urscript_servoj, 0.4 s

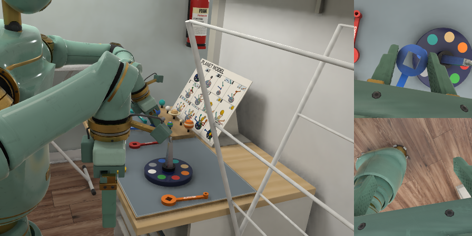R joints 139 88 -109 134 149 -128 93, 338 -367 245, 0 0 -100, 0 -100 0, 110. L joints 91 45 -87 131 95 -122 -38, 474 190 151, 46 15 -87, 30 -95 -1, 42. Torso joints 253. Base. Camera 353 -890 601, 16 92 -36, 99 -15 7
servoj([2.4203, 1.5430, -1.9037, 2.3425, 2.6030, -2.2305, 1.6180]) # right
rq_move(0) # right
servoj([1.5840, 0.7938, -1.5116, 2.2943, 1.6565, -2.1224, -0.6551]) # left
rq_move(158) # left
set_torso([0.253])
set_base([0.000, 0.000, 0.0000])

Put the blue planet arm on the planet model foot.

servoj([1.4519, 0.8524, -1.2825, 2.2304, 1.5475, -1.6945, -1.7056]) # left
rq_move(181) # left
